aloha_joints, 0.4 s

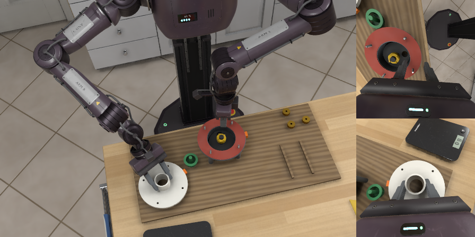R joints 63 64 -81 103 -39 -16 -94, 574 -222 62, 52 30 -80, 50 -87 0, 49. L joints 105 18 -111 109 -70 9 -106, 405 26 109, -1 -1 -100, -96 28 0, 44. Torso joints 832. Base. Camera 1159 -160 1366, -53 2 -85, 17 98 -8
[1.836, 0.307, -1.937, 1.894, -1.214, 0.151, -1.855, 0.40, 1.108, 1.115, -1.420, 1.797, -0.676, -0.271, -1.635, 0.45, 0.832, 0.000, 0.000, 0.000]

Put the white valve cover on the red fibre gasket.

[2.023, 0.523, -1.993, 2.033, -1.223, 0.264, -1.446, 0.37, 1.235, 1.121, -1.330, 2.016, -0.940, -0.402, -1.296, 0.35, 0.831, 0.000, 0.000, 0.000]
